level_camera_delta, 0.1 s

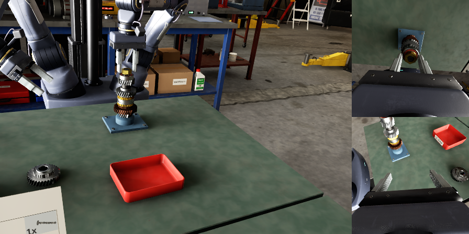R -380 391 976, 76 64 8, 10 0 -99, 105. L -135 346 1083, 0 100 0, -89 0 -45, 43. Base. Camera 1362, 4 43 90, 100 -10 0

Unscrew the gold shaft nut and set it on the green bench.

R500500500 L500499501500500500462 B500500500
